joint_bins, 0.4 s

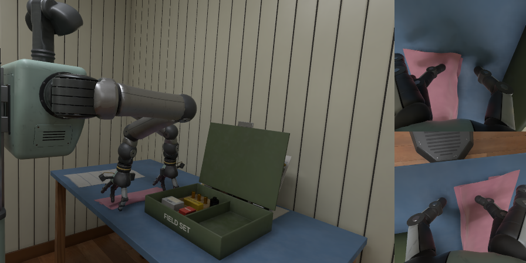R joints 90 9 -116 113 -57 -6 103, 342 31 823, -10 13 -99, 4 99 13, 56, tips 0 -37 145, 23 100 131, 0 37 146, -23 101 130. L joints 92 -5 -125 61 -63 10 -112, 616 20 824, 11 12 -99, -2 -99 -12, 56, tips 0 37 145, 23 -101 131, 0 -37 147, -23 -96 135. Torso joints 747. Base. Camera -175 -929 1266, 71 70 -11, 70 -71 7

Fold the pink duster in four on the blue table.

137 114 134 125 109 143 142 119 128 129 128 128 129 128 128 128 128 128 129 127 135 146 138 149 135 127 129 118 128 128 128 128 128 128 128 129 128 128 126 127 128 128 128 128
